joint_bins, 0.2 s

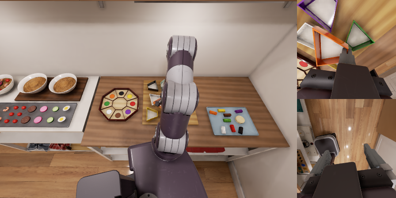R joints 39 26 13 97 0 44 -39, 381 -445 253, 0 0 -100, 0 -100 0, 94. L joints 71 26 36 110 7 8 -59, 163 471 104, 2 0 -100, 32 -95 0, 2. Torso joints 761. Base. Head 78 56. Camera -44 70 844, 12 55 -83, 98 -21 0

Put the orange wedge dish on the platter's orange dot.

128 128 128 128 128 128 128 255 161 134 124 117 119 138 112 0 128 128 128 128 128 128
